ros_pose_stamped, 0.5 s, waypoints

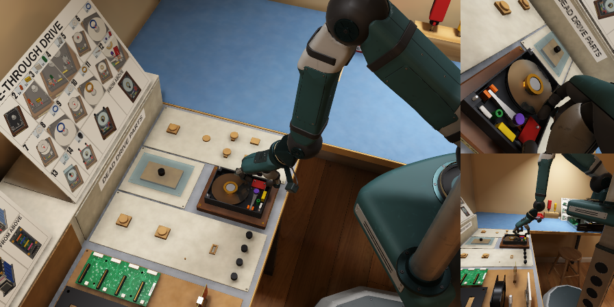R 375 296 39, 6 -14 -99, 59 80 -8, 22, tips 17 21 106, 17 71 108, 6 45 63. Base. Camera -340 606 1145, 59 -19 -79, -31 -95 0
pose: {position: {x: 0.3753, y: 0.2964, z: 0.0388}, orientation: {x: 0.309, y: 0.948, z: -0.058, w: 0.051}}
gripper: {position: 0.0220}
thumb: {thumb_x: 0.0170, thumb_y: 0.0209, thumb_z: 0.1064}
index: {index_x: 0.0170, index_y: 0.0707, index_z: 0.1083}
middle: {middle_x: 0.0064, middle_y: 0.0450, middle_z: 0.0626}
base: {forward: 0.0000, left: 0.0000, turn_left: 0.000}

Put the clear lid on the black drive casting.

pose: {position: {x: 0.3758, y: 0.2981, z: 0.0435}, orientation: {x: 0.309, y: 0.948, z: -0.057, w: 0.051}}
gripper: {position: 0.0184}
thumb: {thumb_x: 0.0171, thumb_y: 0.0243, thumb_z: 0.1065}
index: {index_x: 0.0170, index_y: 0.0714, index_z: 0.1074}
middle: {middle_x: 0.0064, middle_y: 0.0435, middle_z: 0.0746}
